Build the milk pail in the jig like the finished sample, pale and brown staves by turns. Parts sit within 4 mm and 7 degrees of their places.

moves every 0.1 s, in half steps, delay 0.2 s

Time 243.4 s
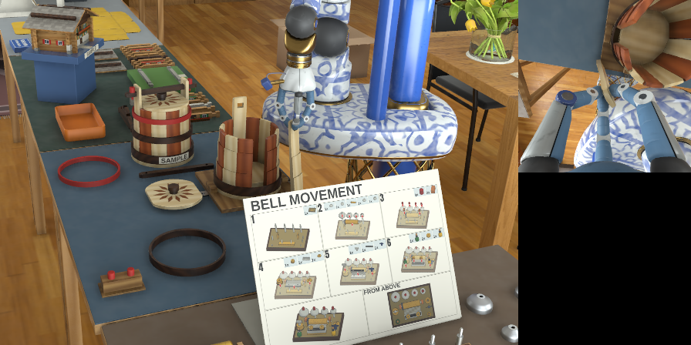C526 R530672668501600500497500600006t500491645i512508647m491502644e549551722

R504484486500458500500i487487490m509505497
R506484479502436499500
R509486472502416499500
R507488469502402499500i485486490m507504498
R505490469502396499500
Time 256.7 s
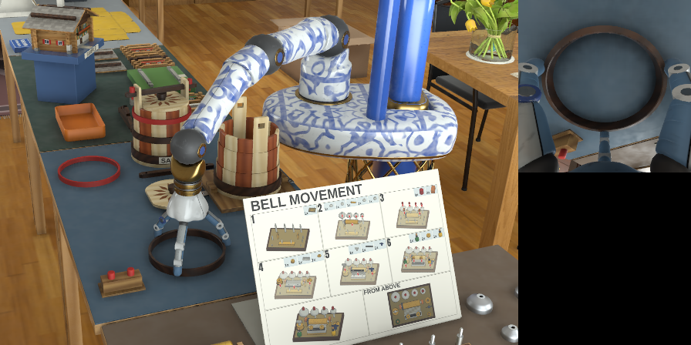C526 R470722599500600500578500438142t500408640i579545641m421545641e508628663

Rt500510505
Rm514493506
hold
R500494500
R498484501
R493462506
R487440519
R480416537
R477402557
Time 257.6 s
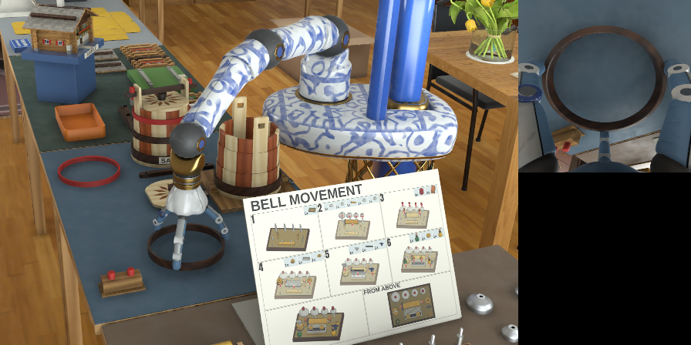C526 R469717599500600500578500438142t500408641i579545641m422545641e508625664

R485394575502502499500
R493396590502506499500
R505402603502512499500
R515408608502518499500e536382571
R525414612502528499500
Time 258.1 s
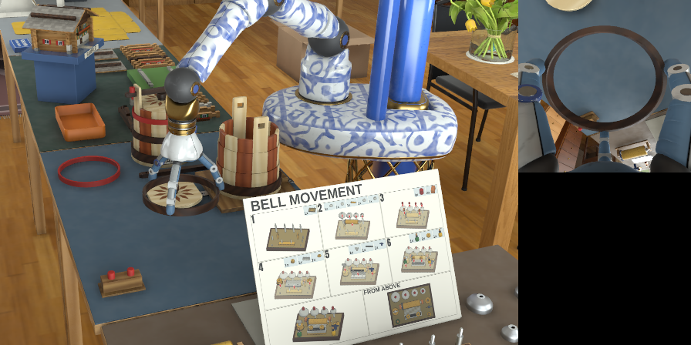C526 R466692617500600500577500436142t500408641i579545641m422545641e507596675

R534418615502536499500
R541426617501540498500
R545432618501542498500
R554438618503542497500
R559444616503546497500
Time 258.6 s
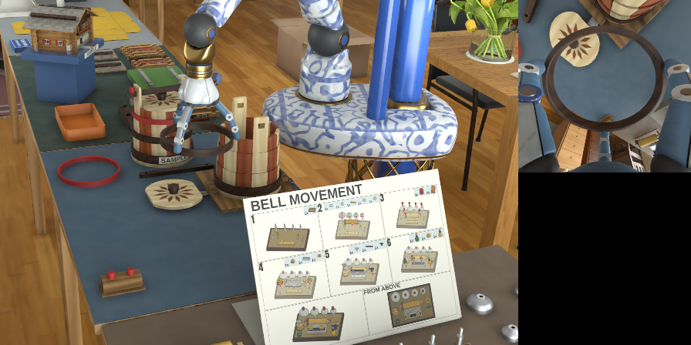C526 R473671646499600499556500417142t500408641i579545641m422545641e519568696

R571454612503550497500i486492506
R579466604502554499500
R583484584502558499500
R581498563501556498500
R563508538503544497500
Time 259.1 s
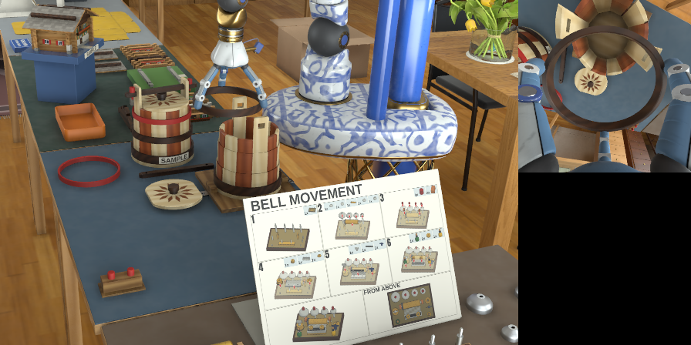C526 R491659674499600500515500401142t500408641i579545641m422545641e539553720

R541510517503530497500
R520508504501516498500
hold
hold
hold
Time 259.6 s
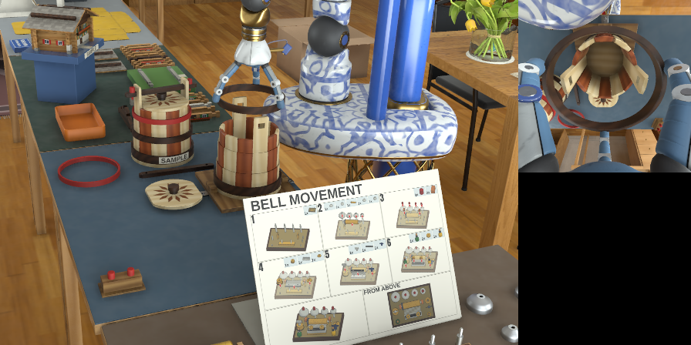C526 R503661681500600501485501401142t500408641i579545641m422545641e548551729

hold
R498502501
R498508501
R498514501502500499500
R498520501
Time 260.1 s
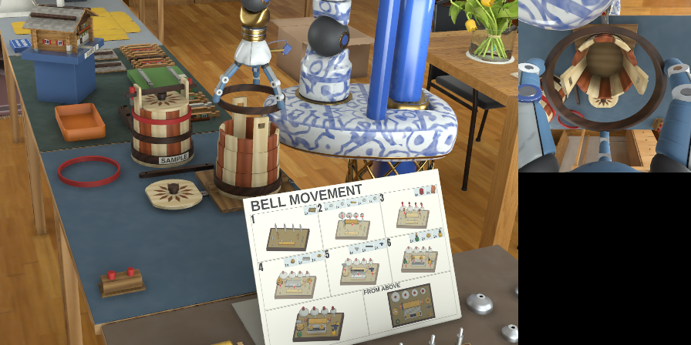C526 R503661681500600501486501401142t500408641i579545641m422545641e548551729

R498528499
R498536501i487493506m514492506
R500546500
R500554500
R500552500
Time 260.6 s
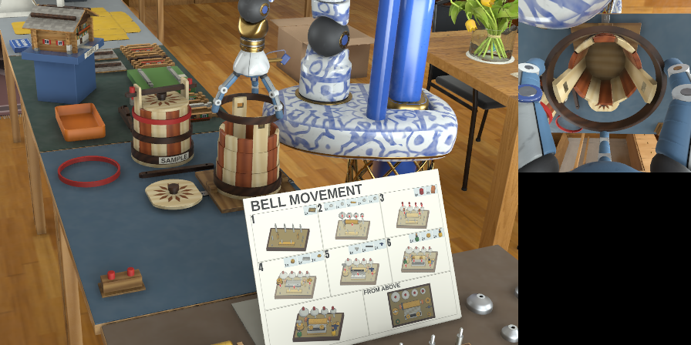C526 R502668681501600502486502401142t500408641i579545641m422545641e545551725

R501546502
R501542502
R500538500
R500528500
R500518500
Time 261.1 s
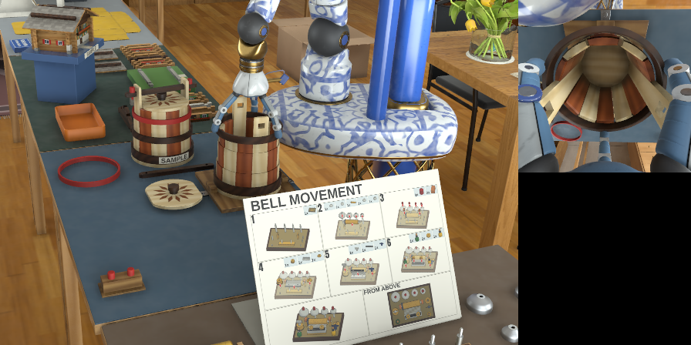C526 R502681682501600502486502401142t500408641i579545641m421545641e538554717

hold
R500502500
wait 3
R500500500
R500502500
R501506502498500501500
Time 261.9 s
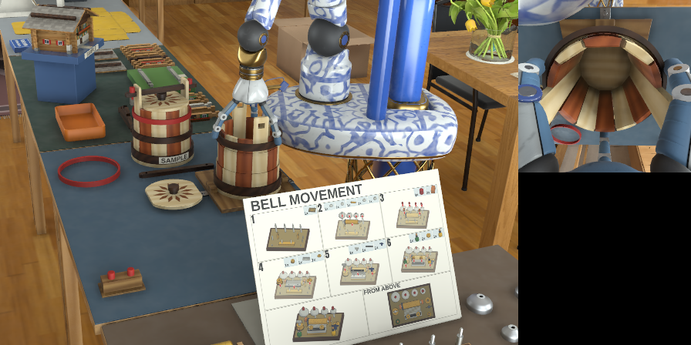C526 R502685681501600502486502401142t500408641i579545641m421545641e535555714

R501508502
R501508502
R500508500t500511504i488493506m515492507
R500506500
R500504500
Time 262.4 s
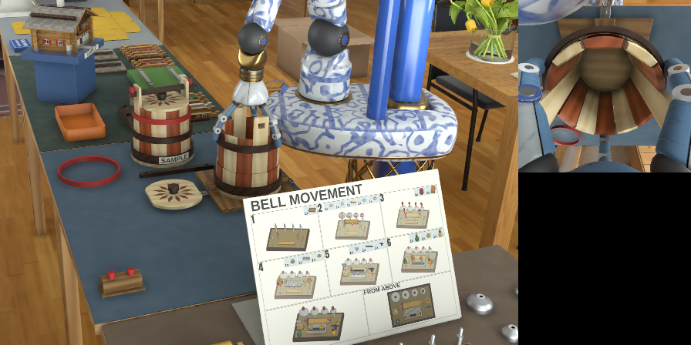C526 R502686682500600501486501401142t500408641i579545641m421545641e534555713

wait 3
Rt500505502i494496503m507496503
Rt500500501i500500501m500500501
Rt500499499i501501499m499501499
Rt500499499i501501499m499501499
Rt500498498i501501498m499501498
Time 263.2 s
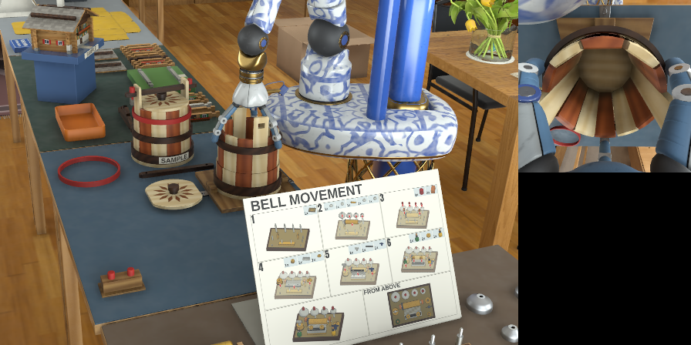C526 R502687682500600501486501401142t500408640i581546640m421546641e533556712

Rt500494495i505503495m494503495
Rt500493495i506504495m493504495
Rt500494496i505503496m494503495
hold
hold
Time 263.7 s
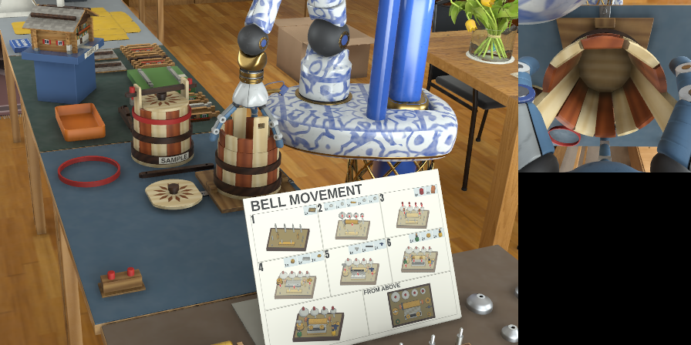C526 R502687682500600501486501401142t500402635i585549636m416549637e533556712

Rm499500499
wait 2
R500488500
R500474500
R500450500
R500430500
R497416497500506500500
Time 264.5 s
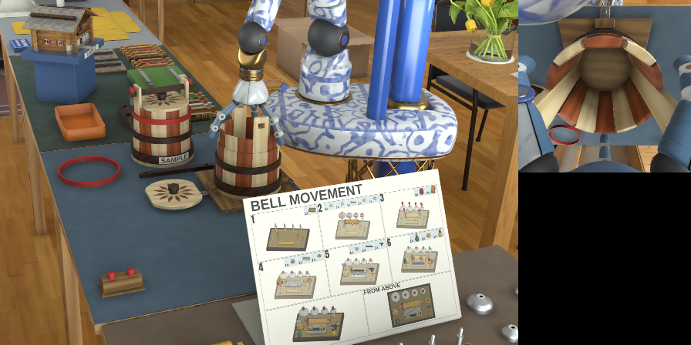C526 R502685681500600501486501401142t500400634i587550635m414550635e535555714

R488416489500514500500
R468436476500532500500
R442462465500550500500t500503502i498499501m501499501
R410494462500564500500i497498502m503498502
R386520467500570500500i499499501m501500501e433528428
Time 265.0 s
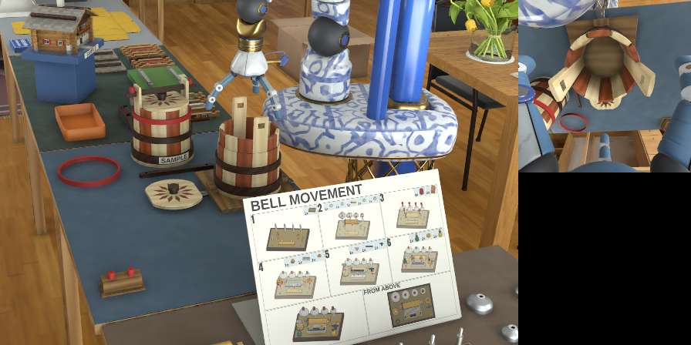C526 R500666679500600501475501403142t500400634i587550635m414550635e543552724

R372536477499568502500t500502501i497498502m503499502
R367544489499560504500t500505503i492495505m507496505
R367548502497554503500t500500501i499500501m500500501
R367552508497550503500t500503502i495497503m504497503
R368554512497548505500t500497498i504503497m496502497
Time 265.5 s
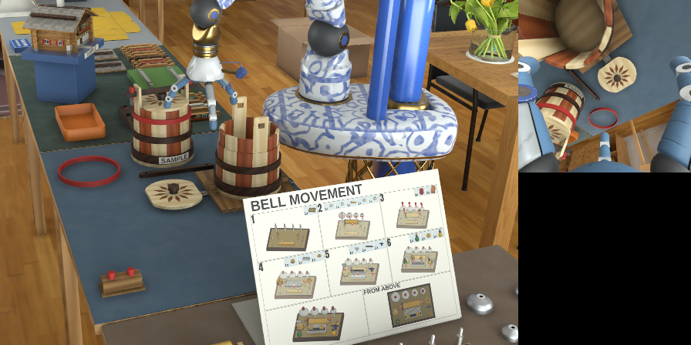C526 R471670672500600501426501433142t500404637i583548637m417548637e526560708

R369556516499548504500
R370558520497546503500
R372560525497540503500m498501499
R374562531497530505500
R377564536499522504500i501500500
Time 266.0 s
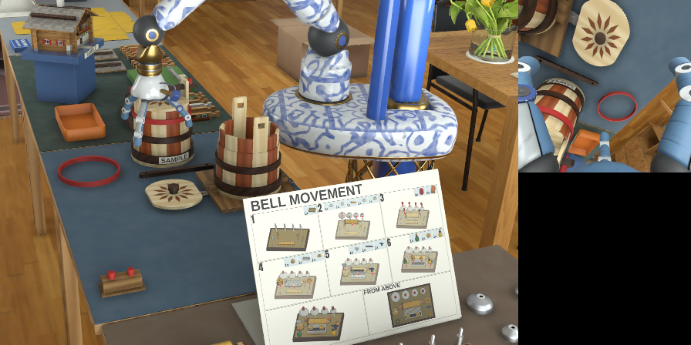C526 R438684674500600500404500471142t500402636i584549637m416548636e503578698

R385568542499512502500
R391572549
R408572556
R429568556
R455552547
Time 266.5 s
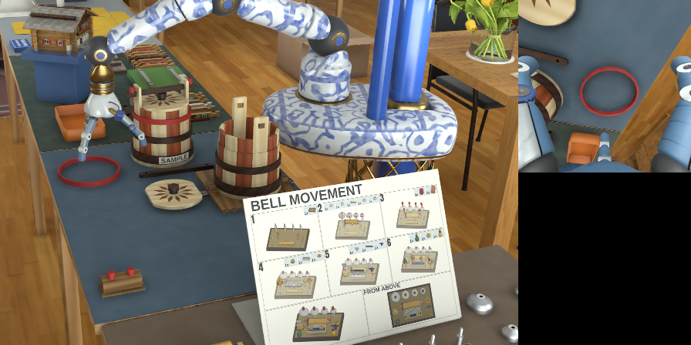C526 R407701684500600500401500488142t500402636i585549636m415549636e481607702

R475534535
R489516518
hold
hold
hold
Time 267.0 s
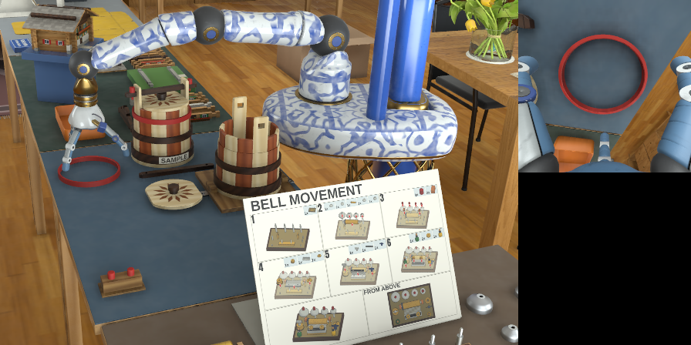C526 R397712694499600499401499488142t500402636i585549636m415549636e473624709

hold
R501508502i498499501m502499501
R499516502t500504502i494496504m506496504
R499526504500502500500t500501500i498499501m502499501
R499534504t500504502i495497503m506497503
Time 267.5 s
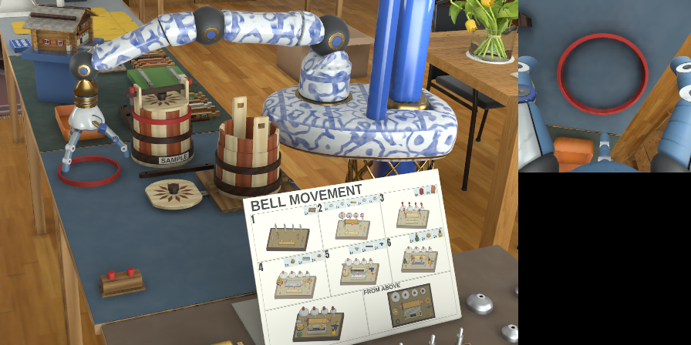C526 R396713694499600499401499487142t500402636i584549636m416548637e473624709

R501536504t500507504i491495505m510495505
R499532502501500502500t500509505i488493506m512493506
R500524500i490494505
R500514500t500493497i509505495m490506495
Rt500492496i511506494m488507494
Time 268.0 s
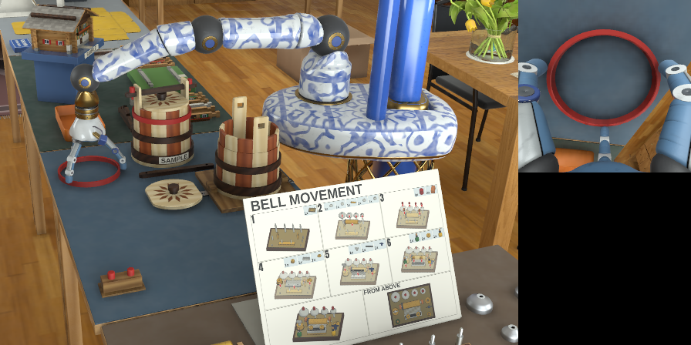C526 R396721695498600500401498488142t500410640i575543642m426543642e473630710

Rt500491495i511507493m488507493
R500500500t500497498i504503497m496503497
Rt500509506i495497504m507496505
Rt500514509i489493509m513493509
Rt500512508i489494508
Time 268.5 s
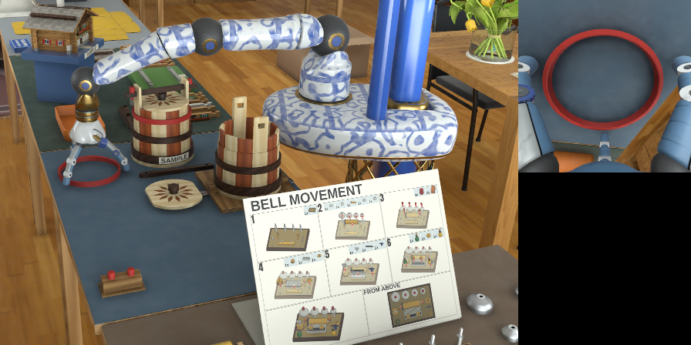C526 R396723695498600500401498488142t500402636i585550636m414550636e473632710

Rt500501501i497498502m503498502
Rt500504501i494497502m506496503
Rt500509503i489493505m512493505
Rt500511504i487492506m514492506
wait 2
R500496500
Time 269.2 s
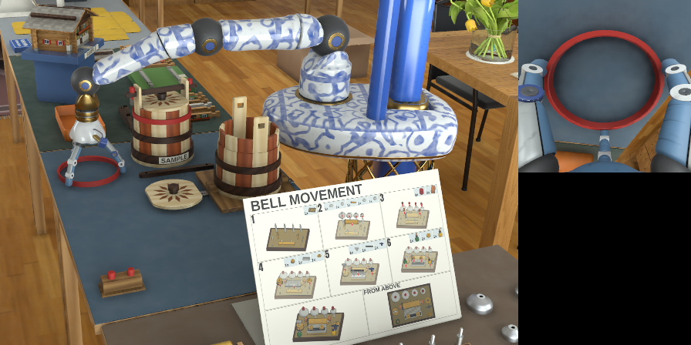C526 R396723695498600500401498488142t500412643i577544642m424544643e473632710

R501486498500498500500
R507470488500488500500
R515452475500476500500
R534434459500460500500
R554422449500446500500
R576418448501440498500e550380466
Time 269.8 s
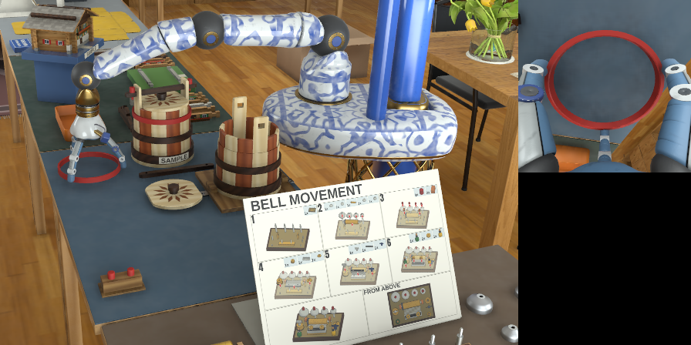C526 R398717693498600499402498480142t500412643i577544642m424544643e474625708

R593416449501440498500
R604420457501446498500
R612422463499450498500
R616426470499452498500
R619428473501452498500
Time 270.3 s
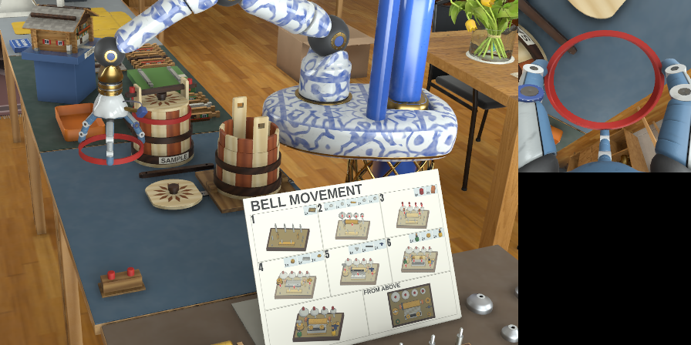C526 R418697680498600499424498435142t500413643i577544642m424544643e487594701

R620430477501454498500
R622432481501456498500
R623434486501456498500
R624438490501458496500
R625442494501464496500
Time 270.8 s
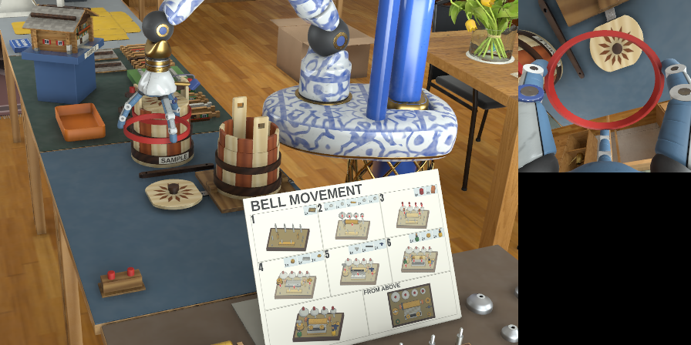C526 R448678673498600498457497410142t500413643i577544642m424544643e509569706

R627444500499474498500
R628452508499484498500
R627460519501492498500i487494505m512492505
R613476529
R594490537
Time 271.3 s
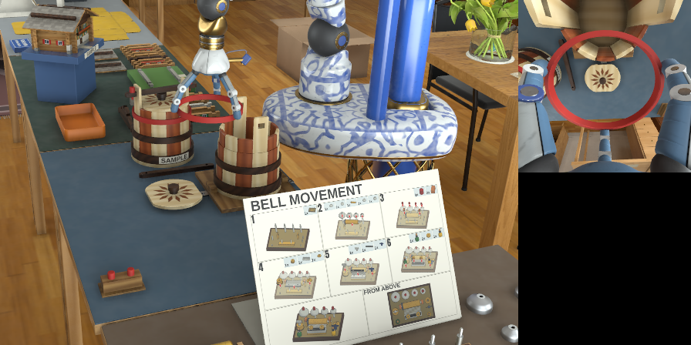C526 R481664673499600497485497401142t500413643i577544642m424544643e533555718

R565500535
R538504528
R515504514
R504502505
hold
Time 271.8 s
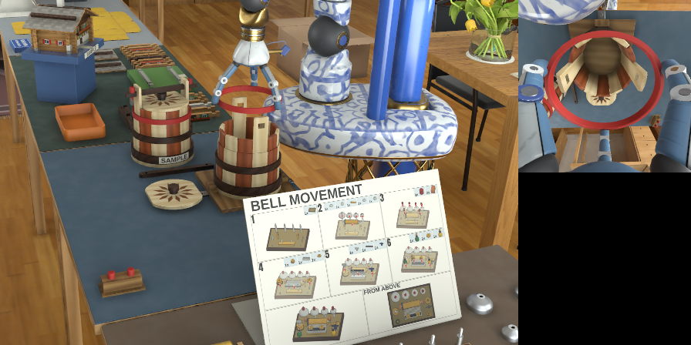C526 R502661681499600497486497401142t500413643i576545642m424544643e549551730

hold
hold
R500504500
R498508501i488492505
R498514501
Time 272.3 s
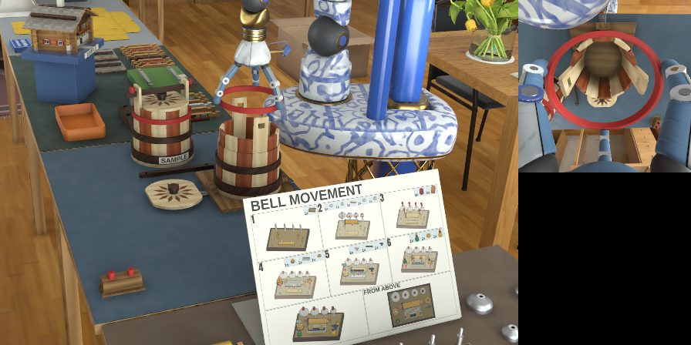C526 R503662682500600498485498401142t500413643i576545642m424544643e549551730

R498520501
R500532500
R500542500
R500552500
R500556500
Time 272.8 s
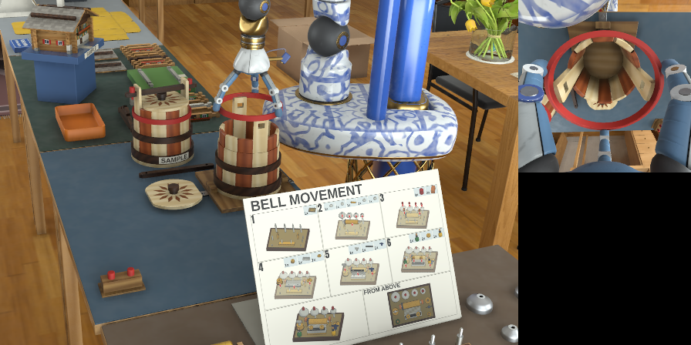C526 R502668682500600498485498401142t500412643i577544642m424544643e546551727

R501552502
R501544502
R500538500
R500536500
R500528500
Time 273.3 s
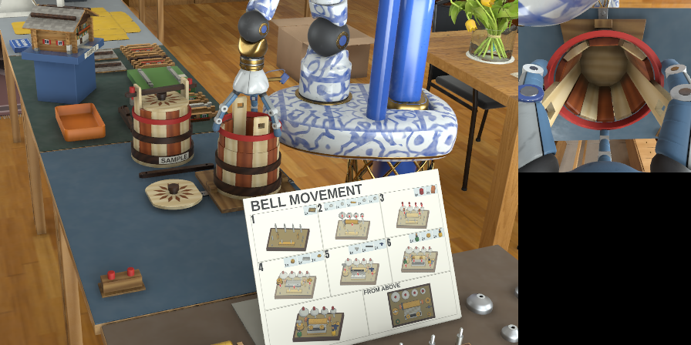C526 R502681682500600498485498401142t500412643i577544642m424544643e538553720

R500518500
hold
hold
hold
Rt500505502i494496503m506497503
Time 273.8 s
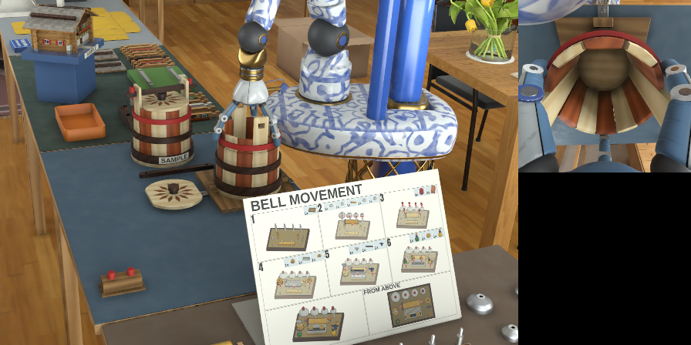C526 R502686682500600498485498401142t500412643i577544642m424544643e533555716

R500500500t500501500i500500501m500500501
Rt500499499i501501499m499500499
Rt500498499i501501499m499500499
Rt500498498i501501498m498501498
Rt500497498i502501498m498501498
Rt500494496i505503496m495503496
Ri504502497m495503496
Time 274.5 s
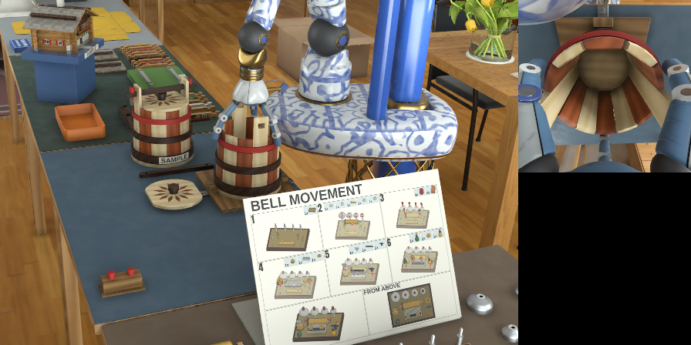C526 R502686682500600498485498401142t500410641i578545641m422544642e533555716

Rt500496498i503502498m496503497
Rt500498499i502501499
Rm499501499
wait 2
R500488500
R500472500
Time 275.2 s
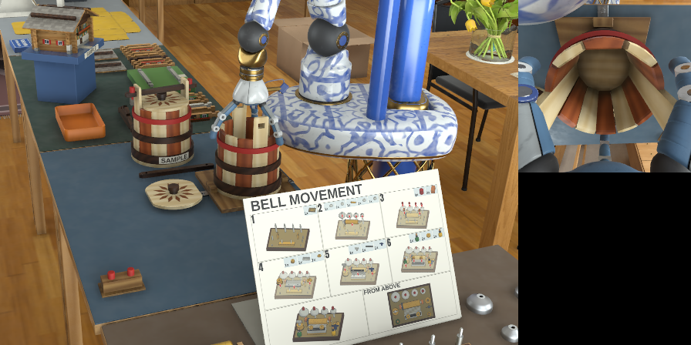C526 R502686682500600498485498401142t500403637i584548637m417548637e533555716

R501446502
R500424500
R501412489500508500500
R496412474501522498500t500503502i498499502m502499502
R483428449501544498500t500508506i493496506m506496506
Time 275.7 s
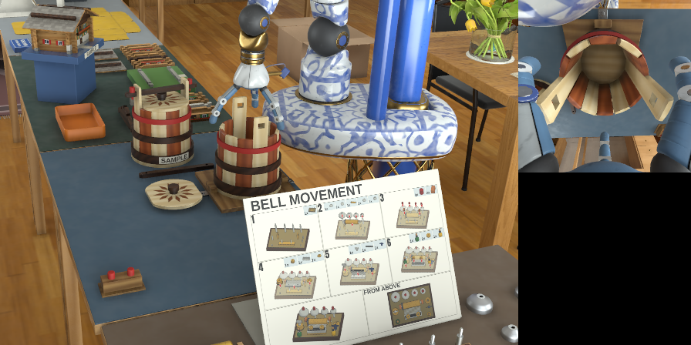C526 R503673681500600497485497401142t500403637i584548637m416548637e540552722

R463450425501566498500t500512508i490494508m510494508
R433480416501582498500t500511507i489494508m511494508
R409506419501590496500t500511504i488493505m512493505e427530417
R391534436501588498500t500508502i488493503m512493503
R387558456500580500500t500506501i490494501m510494501
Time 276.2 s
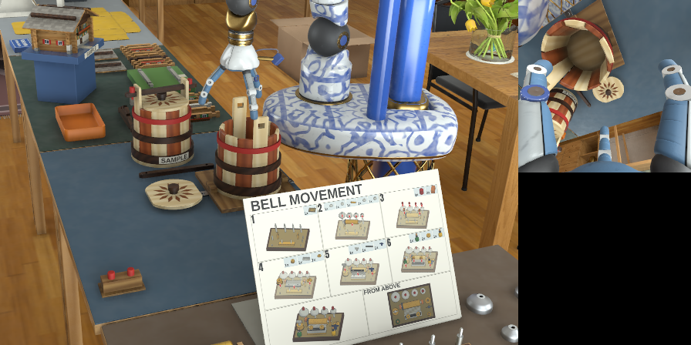C526 R493660665501600499437500422142t500415645i574543645m426543645e539553720

R391584478500572500500t500503500i490494500m510494500
R403602497500566500500t500504500i491494500m510495500
R420616511501560502500t500507500i490494500m510494500
R434624524501554502500t500510500i490494500m510494500
R450622529499544502500t500510500i490495500m510494500
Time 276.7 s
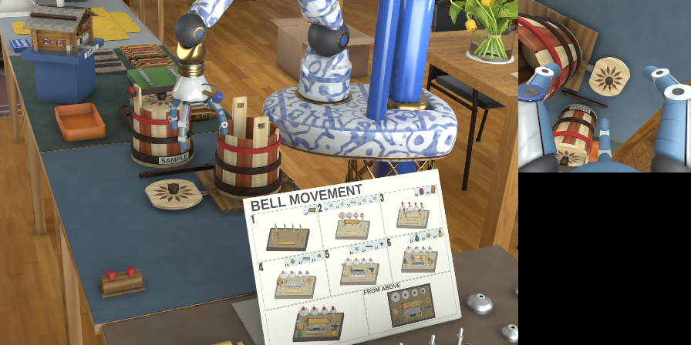C526 R467679657503600500402503478123t500425647i558533647m443533647e518566699

R464614532499536502500t500509500i490495500m510494500
R479584527501526502500t500509500i490494500m510494500
R489556518501516502500t500509500i490494500m510494500
R495526510499508502500t500509500i490494500m510494500
Rt500510500i490494500m511494500
